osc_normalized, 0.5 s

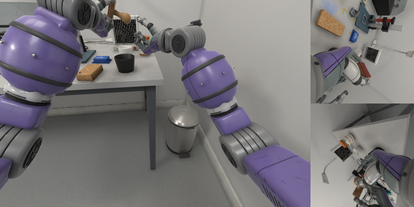R 784 -14 171, 65 58 49, 50 15 -85, 40, tips 15 20 125, 24 75 125, 6 74 125, -10 40 66. L 800 79 221, 82 -49 30, -51 -37 78, 37, tips 15 -12 125, 14 -83 125, 6 -45 63, -10 -42 56. Camera 252 -10 234, 79 -9 -60, -11 -99 0

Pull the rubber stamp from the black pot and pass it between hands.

[0.027, 0.055, 0.043, -0.012, 0.002, -0.014, 0.20, 0.000, 0.006, -0.006, 0.000, -0.007, 0.002, 0.000, 0.000, 0.000, 0.000, 0.000, 0.000, -0.006, -0.001, 0.002, 0.000, 0.000, 0.000, 0.54, -0.007, -0.001, 0.000, 0.000, 0.000, 0.000, 0.000, -0.006, -0.006, 0.000, -0.006, 0.001]
